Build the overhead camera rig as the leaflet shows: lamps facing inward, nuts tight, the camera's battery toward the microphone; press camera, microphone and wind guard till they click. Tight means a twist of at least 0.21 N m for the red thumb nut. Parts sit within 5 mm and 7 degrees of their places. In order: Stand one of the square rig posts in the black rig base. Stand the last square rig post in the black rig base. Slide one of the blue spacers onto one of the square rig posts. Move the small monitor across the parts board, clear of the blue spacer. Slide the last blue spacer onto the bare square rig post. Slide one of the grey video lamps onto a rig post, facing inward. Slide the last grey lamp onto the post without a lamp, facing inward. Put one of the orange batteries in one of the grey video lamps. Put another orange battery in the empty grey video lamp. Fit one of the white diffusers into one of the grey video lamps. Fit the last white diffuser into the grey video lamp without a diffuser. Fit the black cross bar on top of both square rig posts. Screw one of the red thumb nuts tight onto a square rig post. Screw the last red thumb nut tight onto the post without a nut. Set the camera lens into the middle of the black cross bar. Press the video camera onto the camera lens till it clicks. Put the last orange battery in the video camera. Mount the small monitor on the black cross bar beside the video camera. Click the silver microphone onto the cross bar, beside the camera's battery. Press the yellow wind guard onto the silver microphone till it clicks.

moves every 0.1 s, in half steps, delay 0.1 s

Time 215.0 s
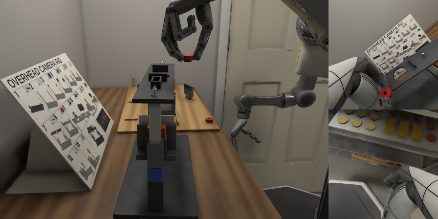C519 R606655547552578466419558509104t509490633i525612635m507613635r489613631e685598584 L510515381500600500600500504019t515470634i525434635m506436635r489454560e603519368

L460452430496462502500t500471490
L460454430496462502500t500471490
L460462430497462501500t500471490
L463492432497464501500t500471490
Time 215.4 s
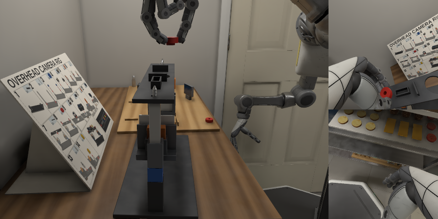C519 R606655547552578466419558509104t509490633i525612635m507613635r489613631e685598584 L501506366500600500595500532019t515470634i525434635m506436635r489454560e595509369

L466522439497468501500t499471490
L479550460497480501500t499471490
L493566484t499471490e521528496
L501560498t499471490e524528495
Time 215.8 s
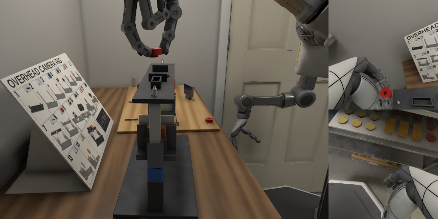C519 R606655547552578466419558509104t509490633i525612635m507613635r489613631e685598584 L496515357500600499589500546019t515470634i525434635m506436635r489454560e595510369

L504544500499498502500t499471490
L503522502t499471490
Lt499471490
Lt499471490
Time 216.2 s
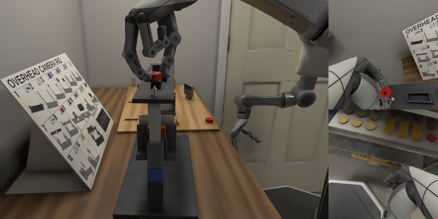C519 R606655547552578466419558509104t509490633i525612635m507613635r489613631e685598584 L496521357500600499588501547019t515470634i525434635m506436635r489454560e597513369

Lt499471490
L504498500t499471490
L504502500t498471490
L505506499502500501500t498471490
L507508500503500502500t498471490
L506508501t498471490
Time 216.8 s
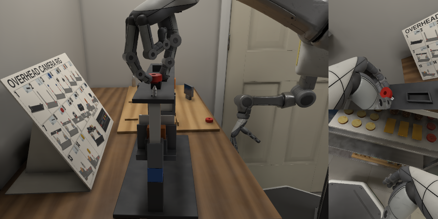C519 R606655547552578466419558509104t509490633i525612635m507613635r489613631e685598584 L496523357499600500588501547019t515470634i525434635m506436635r489454560e598515369

L504508500t498471490
L502508501t498471490
L502510501t498471490
L504508500t498471490
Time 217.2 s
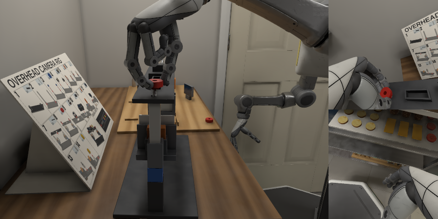C519 R606655547552578466419558509104t509490633i525612635m507613635r489613631e685598584 L496525357499600500588501547019t515470634i525434635m506436635r489454560e598516369

L504508500t498471490
L504508500t497471490
L503508499t497471490
Lt497471490
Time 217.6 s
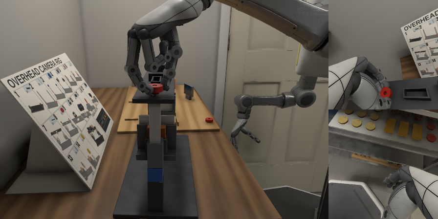C519 R606655548552578466419558509104t509490633i525612635m507613635r489613631e685598584 L497527357499600500588501547019t515470634i525435635m506436635r489454560e599517369

L503498499t497471490m500512495
Lt497471490
Lt497471490
Lt497471490
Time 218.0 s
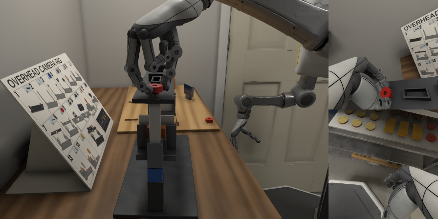C519 R606655547552578466419558509104t509490633i525612635m507613635r489613631e685598584 L496527357499600500588501547019t515470634i525434635m507436635r489454560e599517369

Lt497471489
Lt497471489
Lt497471489
L503500502500504500500t497471490
L503500502500510500500t496472490
L503500499500516500500t496472490
L503500499500524500500t496472490
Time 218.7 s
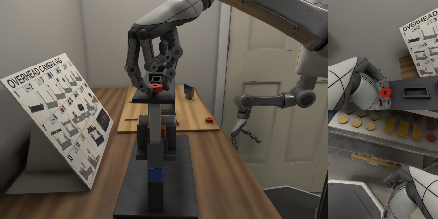C519 R606655547552578466419558509104t509490633i525612635m507613635r489613631e685598584 L497527357499600500591501541019t515470634i525434635m507436635r489454560e599517369

L503500499500538500500t496472490
L503500499500554500500t496472490
L504500500500564500500t496472490
L503500499500566500500t496472490
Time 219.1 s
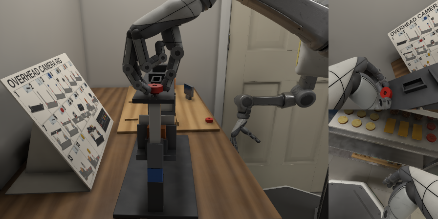C519 R606655548552578466419558509104t509490633i525612635m507613635r489613631e685598584 L497527357499600500599501511019t515470633i525434635m507436635r489454560e599517369

L503500499499566502500t496472490
L503500499499566502500t496472490
L503500499500566500500t496472490
L503500499500566500500t496472490
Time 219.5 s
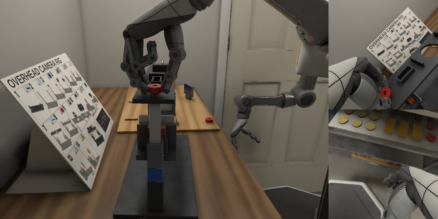C519 R606655548552578466419558509104t509490633i525612635m507613635r489613631e685598584 L497527357499600500593501462019t515470633i525434635m507436635r489454560e592513370

L503500499500564500500t496472490
L503500499500562500500t495472490
L503500499500544500500t495472490
L504500498500518500500t495472490
